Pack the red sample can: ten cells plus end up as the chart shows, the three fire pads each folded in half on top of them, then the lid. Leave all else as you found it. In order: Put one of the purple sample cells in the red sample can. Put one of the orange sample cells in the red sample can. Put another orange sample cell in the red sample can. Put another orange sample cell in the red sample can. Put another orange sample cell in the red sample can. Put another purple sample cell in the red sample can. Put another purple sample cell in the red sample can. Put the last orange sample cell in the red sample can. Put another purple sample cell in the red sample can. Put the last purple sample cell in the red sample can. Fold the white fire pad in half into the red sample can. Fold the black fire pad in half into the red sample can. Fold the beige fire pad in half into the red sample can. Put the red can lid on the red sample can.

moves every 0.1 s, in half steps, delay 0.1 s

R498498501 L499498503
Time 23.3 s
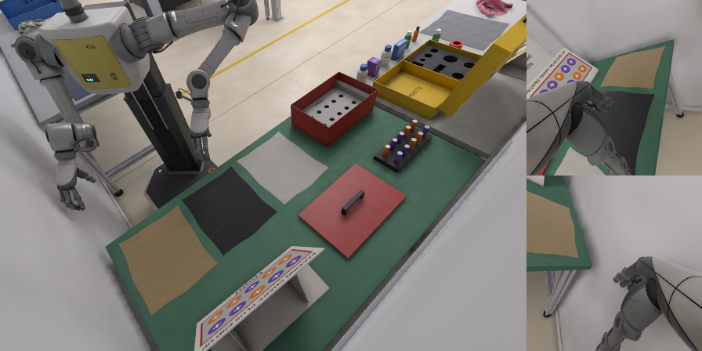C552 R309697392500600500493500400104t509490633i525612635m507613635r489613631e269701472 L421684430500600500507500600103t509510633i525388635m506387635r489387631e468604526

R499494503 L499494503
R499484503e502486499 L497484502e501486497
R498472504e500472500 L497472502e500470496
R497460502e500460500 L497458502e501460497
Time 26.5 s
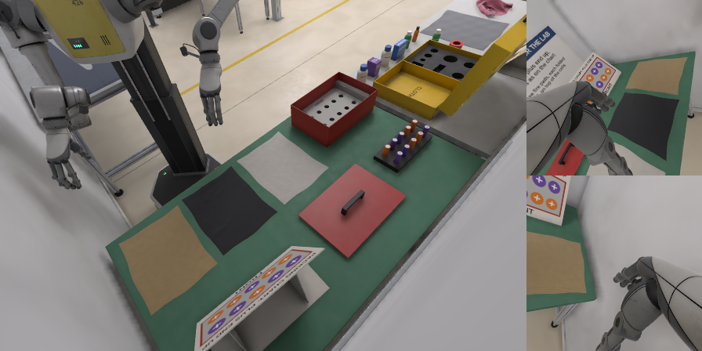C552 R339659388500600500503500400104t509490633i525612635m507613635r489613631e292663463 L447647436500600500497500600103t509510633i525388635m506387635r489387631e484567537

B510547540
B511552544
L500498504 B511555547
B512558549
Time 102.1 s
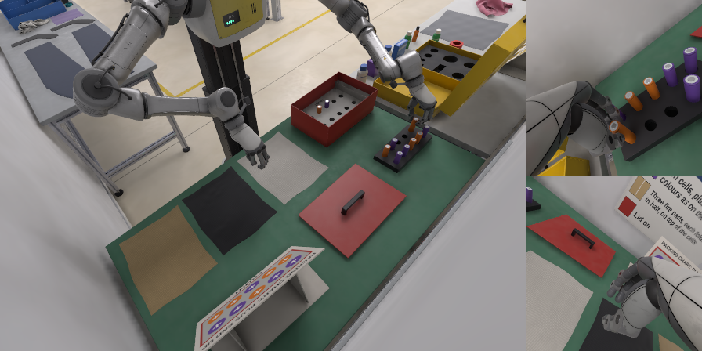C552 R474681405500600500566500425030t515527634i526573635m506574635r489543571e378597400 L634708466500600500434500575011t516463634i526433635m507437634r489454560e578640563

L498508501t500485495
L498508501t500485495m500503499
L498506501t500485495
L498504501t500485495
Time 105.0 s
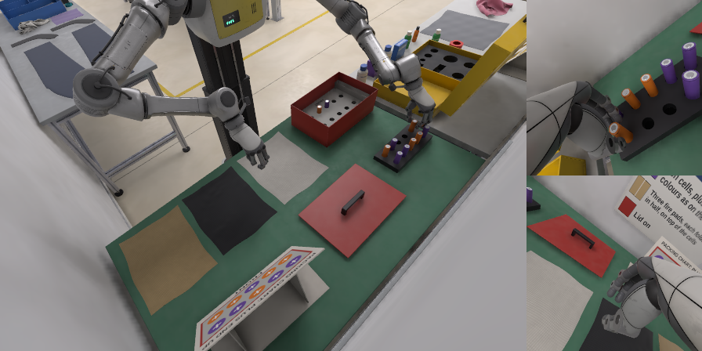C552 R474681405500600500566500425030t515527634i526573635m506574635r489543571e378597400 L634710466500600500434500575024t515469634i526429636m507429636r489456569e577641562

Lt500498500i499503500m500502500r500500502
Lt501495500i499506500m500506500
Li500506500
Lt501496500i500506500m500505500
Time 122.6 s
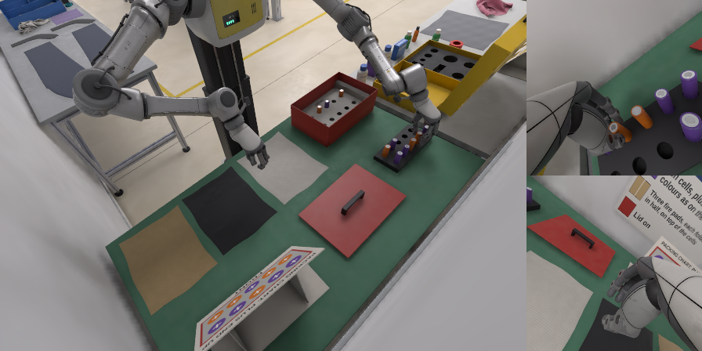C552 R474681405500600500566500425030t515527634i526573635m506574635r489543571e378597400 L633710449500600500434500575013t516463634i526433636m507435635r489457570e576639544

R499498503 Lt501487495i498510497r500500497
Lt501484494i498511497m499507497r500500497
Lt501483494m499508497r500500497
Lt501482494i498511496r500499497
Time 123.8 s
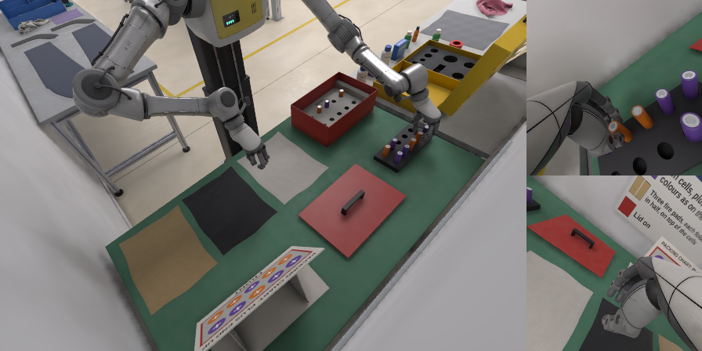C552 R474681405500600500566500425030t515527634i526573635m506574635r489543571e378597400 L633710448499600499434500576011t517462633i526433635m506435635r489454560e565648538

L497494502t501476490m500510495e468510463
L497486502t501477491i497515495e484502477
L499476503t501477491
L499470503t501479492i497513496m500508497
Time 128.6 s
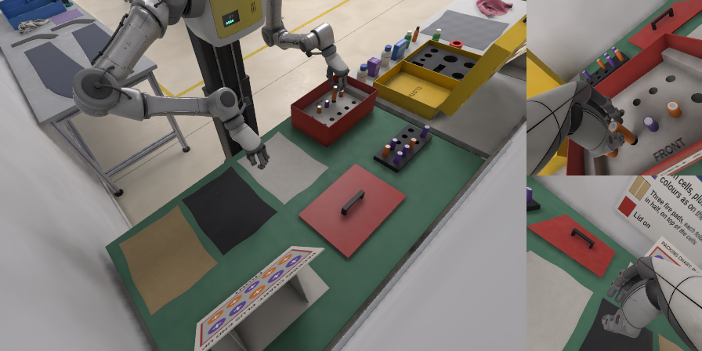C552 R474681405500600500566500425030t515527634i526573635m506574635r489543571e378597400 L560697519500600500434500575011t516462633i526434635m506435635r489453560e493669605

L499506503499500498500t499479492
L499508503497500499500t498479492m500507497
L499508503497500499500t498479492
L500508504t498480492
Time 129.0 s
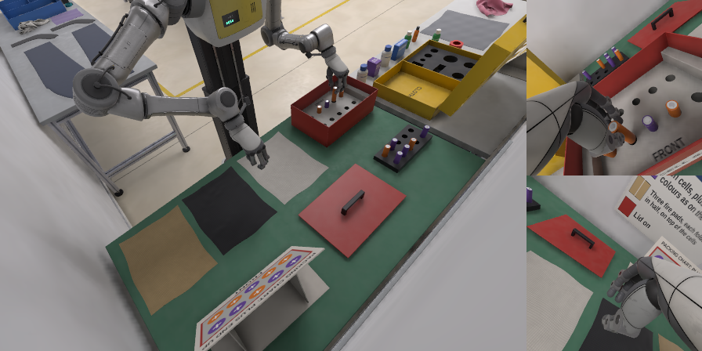C552 R473681405500600500566500425030t515527634i526573635m506574635r489543571e378597400 L560699519500600499434501575011t516463634i526434635m507435635r489453560e492668606

L500508504t498480492
L501508502t498480493
L500508500t498480493
L499510503t498479492
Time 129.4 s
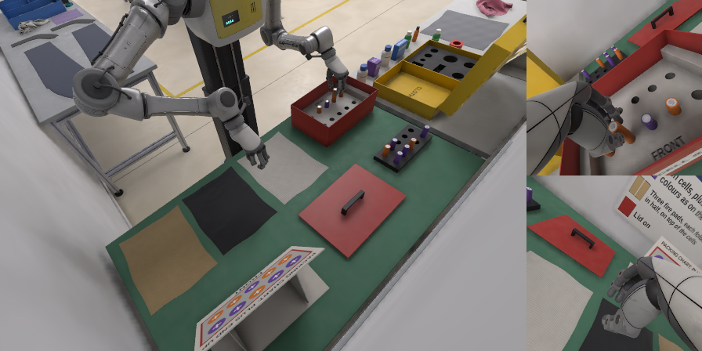C552 R473681405500600500566500425030t515527634i526573635m506574635r489543571e378597400 L560701519501600499434501575012t516463634i526434635m507435635r489453560e491668606

L499514503t498479492
L499518503t498479492
L499522503t498480492
L499522503t498480492
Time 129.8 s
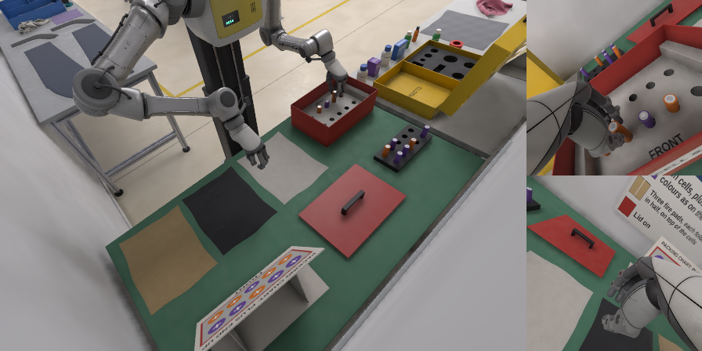C552 R473681405500600500566500425030t515527634i526573635m506574635r489543571e378597400 L560705519500600499434501575011t516463634i526434635m507435635r489453560e490668606

L499522503t498480492e505496509
L499518503t498479492e511496512
L501514502t498479492
L499508503t498478492
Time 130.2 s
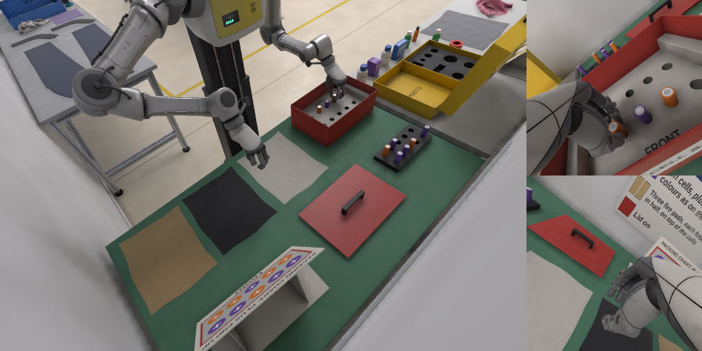C552 R473681405500600500566500425030t515527634i526573635m506574635r489543571e378597400 L560709519501600499434501575011t516463633i526434635m507435635r489453560e491668608

Lt498479492i497515495
Lt498479492
Lt498479492i497515494
Lt498479492
Lt498479492
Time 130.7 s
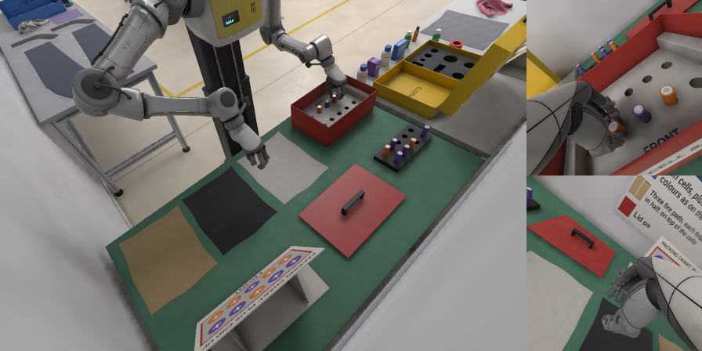C552 R473681405500600500566500425030t515527634i526573635m506574635r489543571e378597400 L560710519501600499434501575011t516463633i526434635m507435635r489453560e491667608

Lt498479492
L501500502t498479492
Lt498478491m500508496
Lt498478491
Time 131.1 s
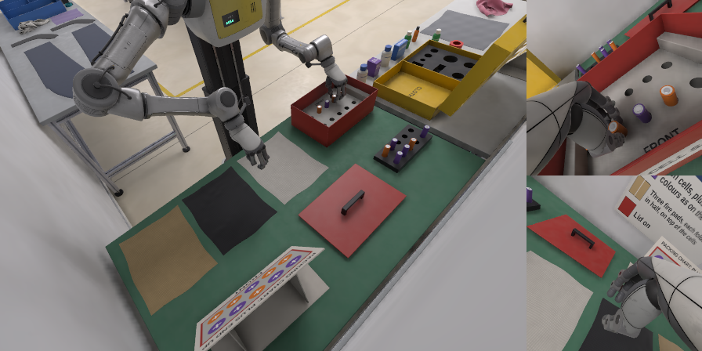C552 R473681405500600500566500425030t515527634i526573635m506574635r489543571e378597400 L560710519501600499434501575011t516463633i526434635m507435635r489453560e491668608

Lt498478491
Lt498477491i497515494
Lt498483494i498511496m500506497
Lt499495499i499503499m500502499
Lt500501500i500499500m500499500
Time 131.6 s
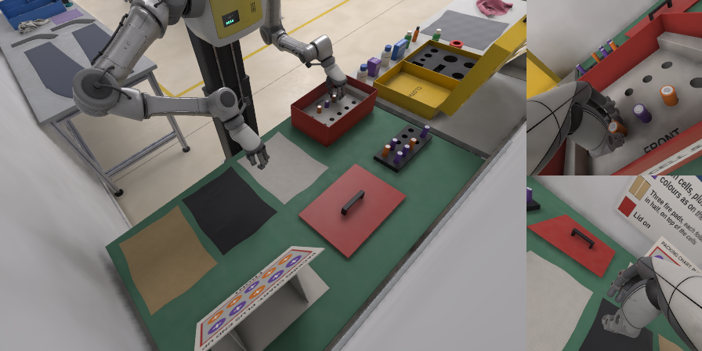C552 R473681405500600500566500425030t515527634i526573635m506574635r489543571e378597400 L560710519501600499434501575012t516463633i527434635m507435634r489453560e491668608

hold
Li500499500m500499500
Lt500501500m500499500
Lt500503500i500497500m500496500
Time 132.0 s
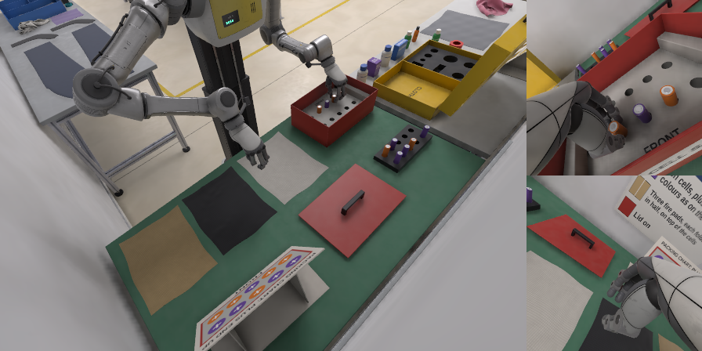C552 R473681405500600500566500425030t515527634i526573635m506574635r489543571e378597400 L560710519501600499434501575016t516465634i527432635m507434635r489453560e491668608

Lt499504500i500496500m500495500
hold
Lt500502500i499499500r500502505
Lt500502500i499500500
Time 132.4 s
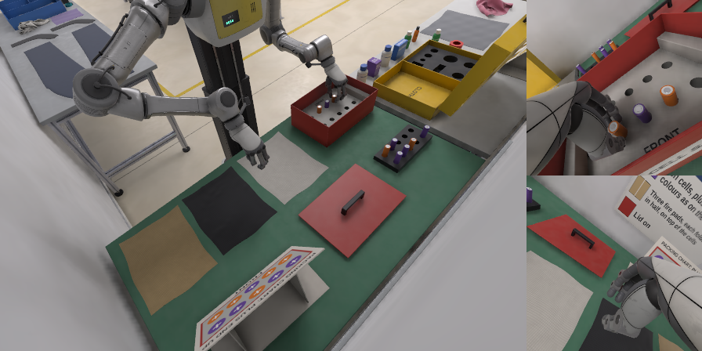C552 R473681405500600500566500425030t515527634i526573635m506574635r489543571e378597400 L560710519501600499434501575024t515469634i527428635m507429635r489453560e491668608

Lm500499501r500501506
Lr500501506
Lr500501505
Lt500501501r500501504
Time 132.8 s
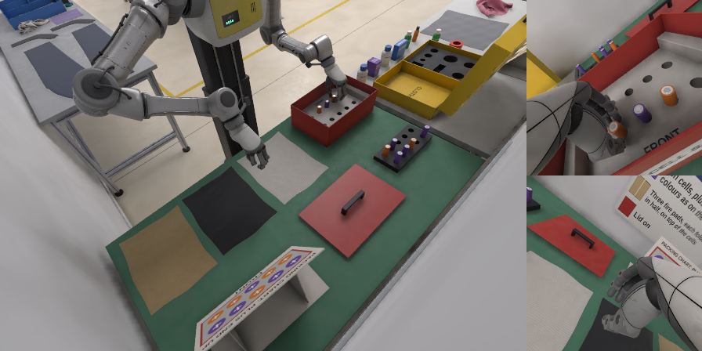C552 R473681405500600500566500425030t515527634i526573635m506574635r489543571e378597400 L560710519501600499434501575025t515470634i526428635m507428635r489455567e491668608

L499496503
L499488503
L499478503
L501462502
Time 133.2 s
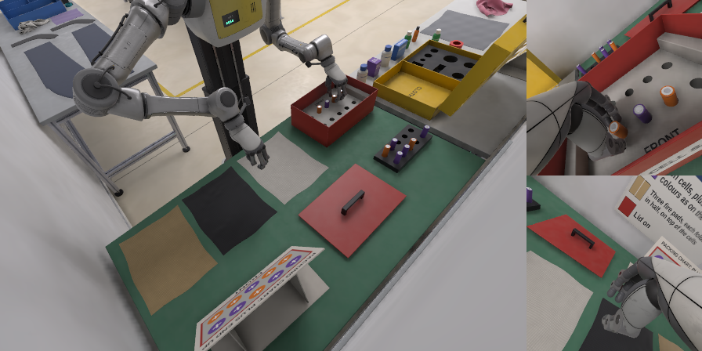C552 R473681405500600500566500425030t515527634i526573635m506574635r489543571e378597400 L560709519501600499434501575027t515471634i526428635m507428636r489456571e491667608

L503446501
L505430493
L510422481
L518428460
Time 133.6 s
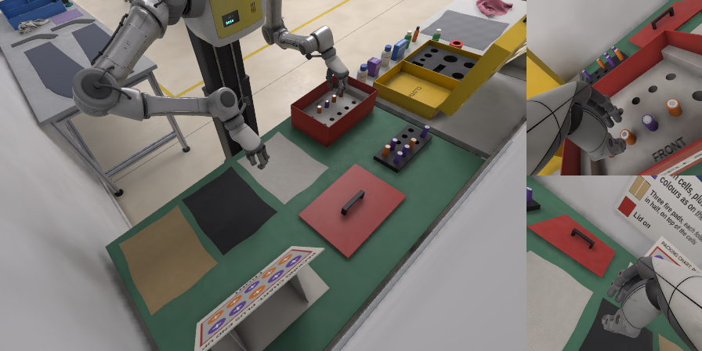C552 R473681405500600500566500425030t515527634i526573635m506574635r489543571e378597400 L560698518501600498434502575026t515471635i526428635m507428636r489456571e495668607

L530442439
L536464422
L539482416
L538492414
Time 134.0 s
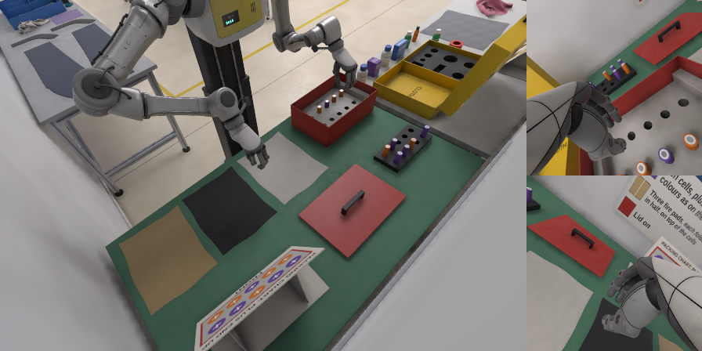C552 R474681405500600500566500425030t515527634i526573635m506574635r489543571e378597400 L566686506501600499434501575026t515471635i526428635m507428636r489456571e508673593

L538496414
L538498414
L538498414500500500500e569490431
L538498414e577482440
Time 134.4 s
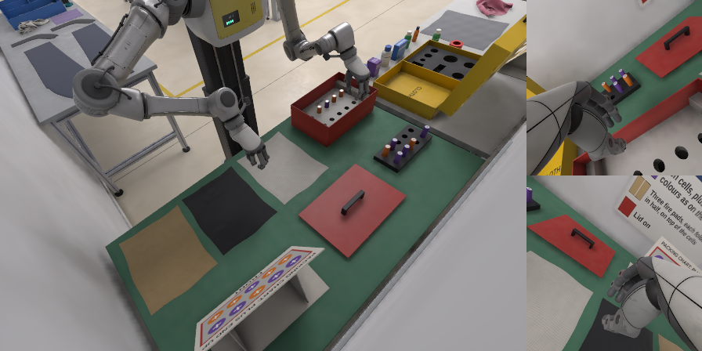C552 R474681405500600500566500425030t515527634i526573635m506574635r489543571e378597400 L574685487500600499434501575026t515471635i526428635m507428636r489456571e520674574

L541498415e564482434
L542498416
L539498416
L538498414499500498500
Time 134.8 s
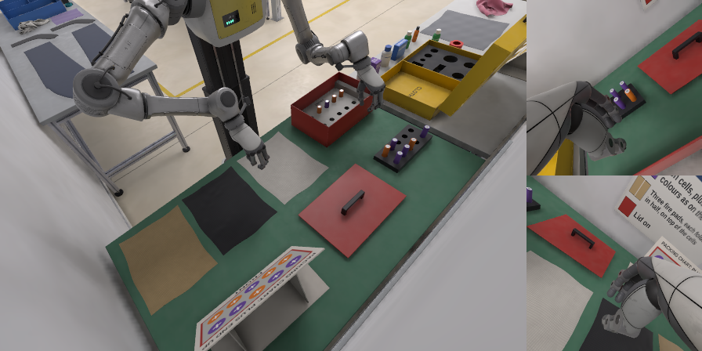C552 R474681405500600500566500425030t515527634i526573635m506574635r489543571e378597400 L584685465500600500434500576026t515471635i526428635m507428636r489456571e536670555

L538500414
L538502414e546464430
L540508417e555458443
L537530428e540464449
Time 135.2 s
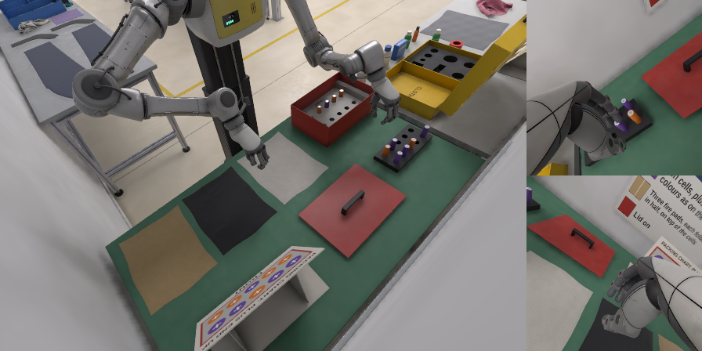C552 R473681405500600500566500425030t515527634i526573635m506574635r489543571e378597400 L592686446500600501435499576026t515471635i526428635m507428636r489456571e546662540

L529552442
L519566464497500499500
L507570484
L502560499e503500505
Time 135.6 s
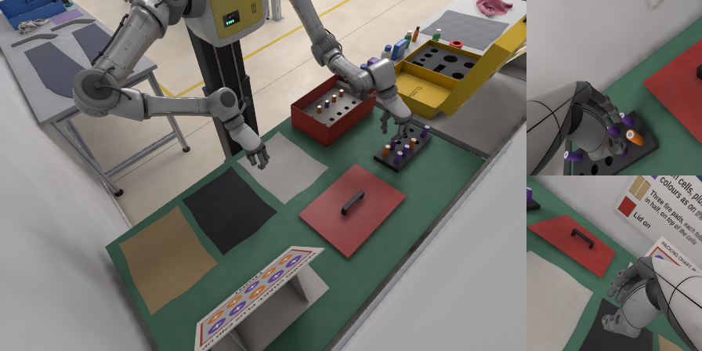C552 R474681405500600500566500425030t515527634i526573635m506574635r489543571e378597400 L598695435499600501434499576026t515471635i526428635m507428636r489456571e548659534

L500546504e514498513
L501536506e509498508
L498530505
L500524504
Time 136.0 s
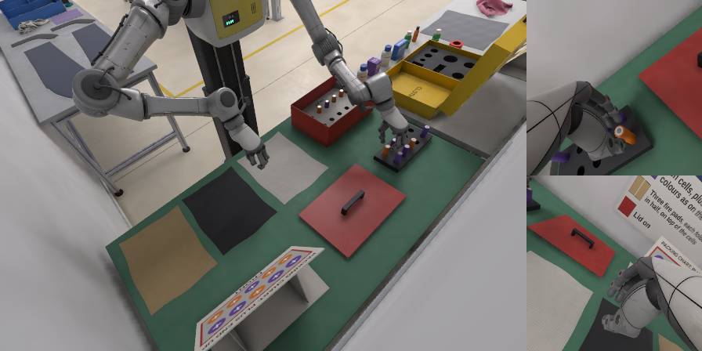C552 R473681405500600500566500425030t515527634i526573635m506574635r489543571e378597400 L598706434500600501434500576026t515471635i526428635m507428636r489456571e549659535

L499518503
L499510503
hold
hold
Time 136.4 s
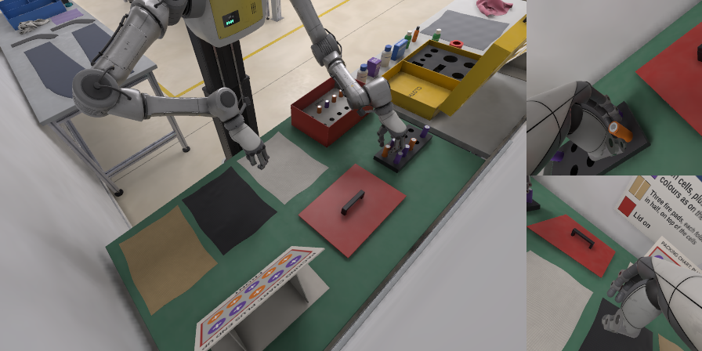C552 R473681405500600500566500425030t515527634i526573635m506574635r489543571e378597400 L598710434500600500434500575026t515471635i526428635m507428636r489456571e548659535

hold
hold
Lt501497500i500502500m500503500
Lt501494500i500505500m500506500
hold
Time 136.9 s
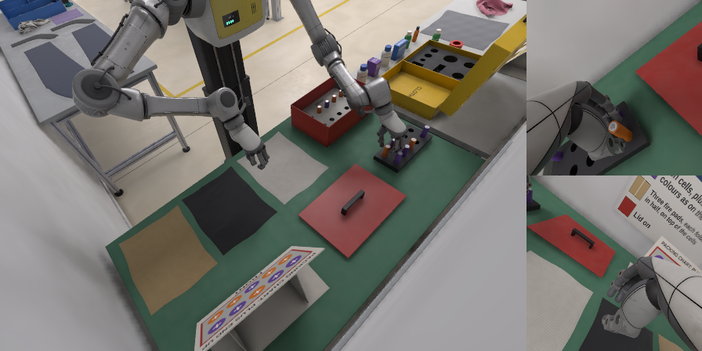C552 R473681405500600500566500425030t515527634i526573635m506574635r489543571e378597400 L598710434500600500434500576021t515468635i526430635m507431636r489456571e548659535

Lt501495500i500505500m500506500
Lt501496500i500505500
Lt501487496i499506498m500506497r500500499
Lt503475490i498510496m499510494r500500497
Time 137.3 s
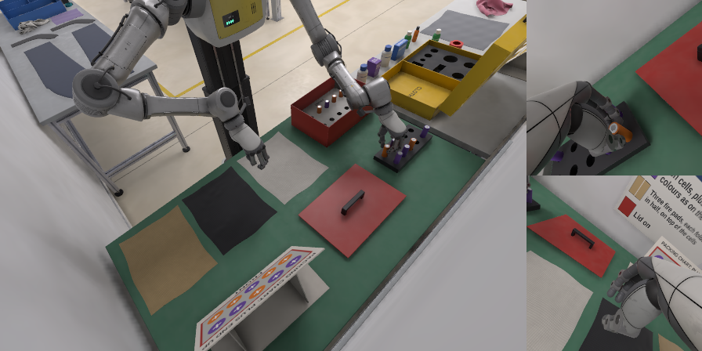C552 R473681405500600500566500425030t515527634i526573635m506574635r489543571e378597400 L598710434500600500434500576014t516465635i526434636m507435636r489456571e548659535

Lt503474489i498511495m499511494
Lt502478491i498512496m499511495r500500497
Lt502479492i497513495m500512495r500500497
Lt502477491i497514495m500513495r500500497
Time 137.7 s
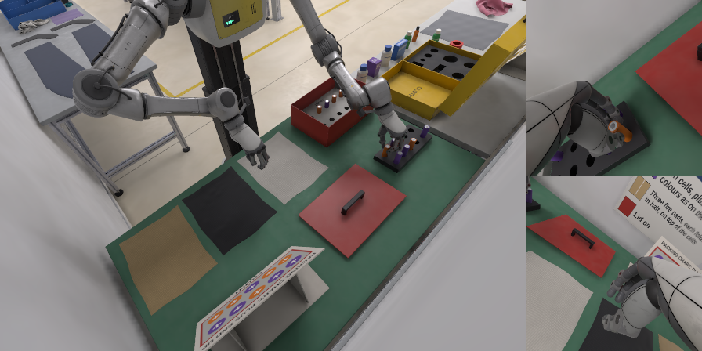C552 R473681405500600500566500425030t515527634i526573635m506574635r489543571e378597400 L598710434500600500434500576011t516462633i526433635m507435635r489456567e548659535

Lt502476491i497515495r500500497
Lt502476491i498514495r500499497
L499496503t502477492m499512495r500499497
L499488503t502478492i498513496m499511495r500499497
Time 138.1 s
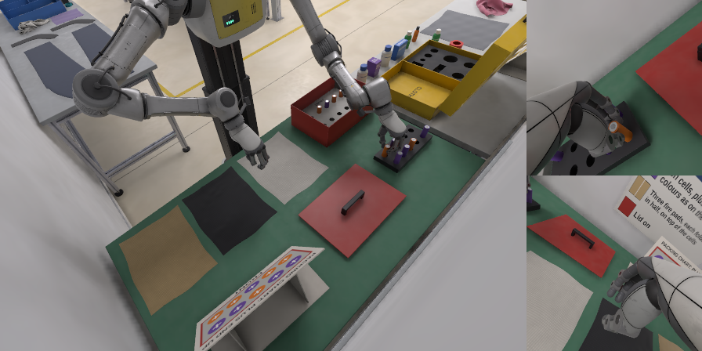C552 R473681405500600500566500425030t515527634i526573635m506574635r489543571e378597400 L598710434500600500434500576011t516463634i526434635m507435635r489456564e548659535

L499478503t501479492i497512496
L500470504t501480493i497511496m499510495r500499498
L502466503t501482494m499509496
L501458502t501482494i498510496r500499499
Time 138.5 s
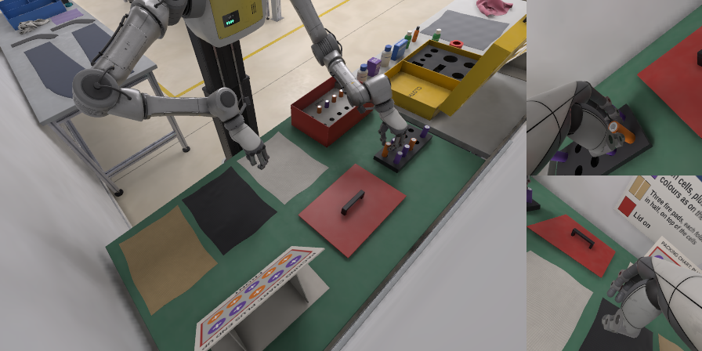C552 R473681405500600500566500425030t515527634i526573635m506574635r489543571e378597400 L598706434500600500434500576012t516463634i526434635m506436635r489454561e548659536

L499450503t501482494
L498436505t501482494i499510497m500508497
L495424507t501481494
L486416512t501481493i498511497m500509496
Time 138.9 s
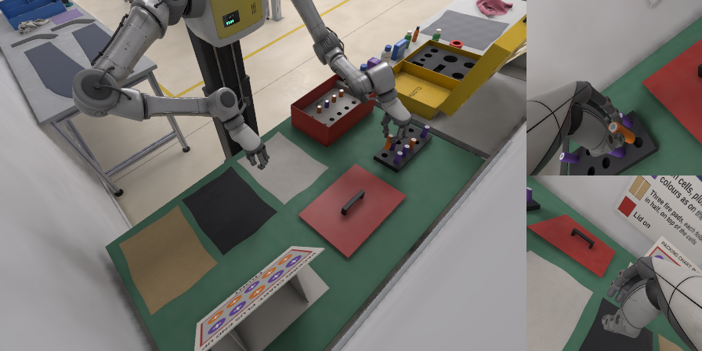C552 R473681405500600500566500425030t515527634i526573635m506574635r489543571e378597400 L598692435500600500434500575012t516463634i526434635m506436635r489454560e551658536

L476416523t500482494
L461426536t500483494m500509496e504502516
L449442548t500484494i498510496m500508496e496512525
L439462558t500484495m500508497e484520532
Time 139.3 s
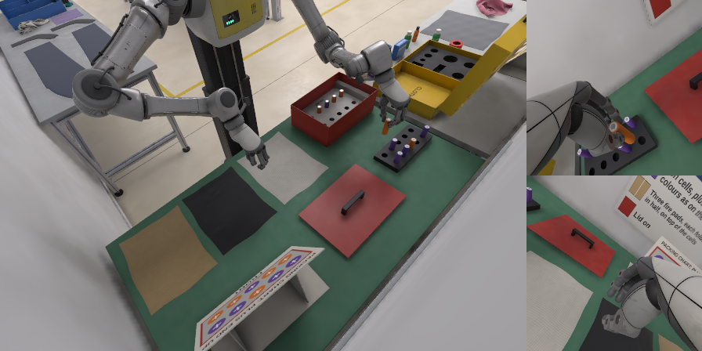C552 R473681405500600500566500425030t515527634i526573635m506574635r489543571e378597400 L590677441501600499434501575012t516463634i526434635m506436635r489454560e551659540

L433478561t500484495i499509497m500507497
L430490563t500482494i498510497
L430498563t500481494m500508497
L428500564t500482494
